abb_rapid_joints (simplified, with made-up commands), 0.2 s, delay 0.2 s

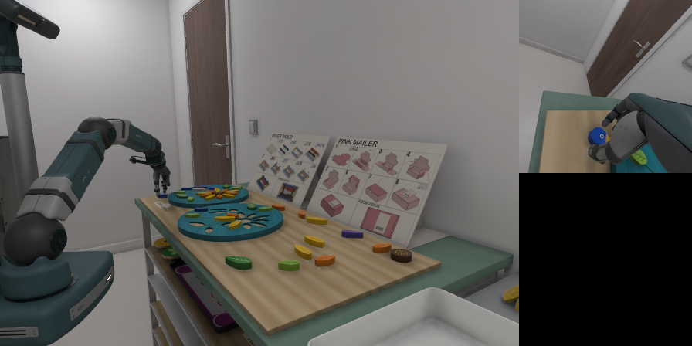R joints -84 46 62 36 9, 119 730 39, -10 1 -100, 24 97 -2, 24, tips 15 19 125, 15 73 126, 6 43 74. Torso joints 482. Base. Camera 551 -696 362, -1 98 -17, 100 0 -3
MoveAbsJ [-83.8,45.6,61.8,36.2,9.3], v10, fine, tool0;
g_MoveTo 24.0;
Set_thumb [15.1,19.0,124.8];
Set_index [15.1,72.7,125.6];
Set_middle [6.3,43.3,73.8];
Set_torso [481.9];
Set_base [0.0,0.0,0.0];

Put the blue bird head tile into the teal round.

MoveAbsJ [-83.8,46.0,61.9,35.7,9.2], v10, fine, tool0;
g_MoveTo 11.8;
Set_thumb [15.2,28.0,124.8];
Set_index [15.2,63.5,125.7];
Set_middle [6.3,43.4,73.1];
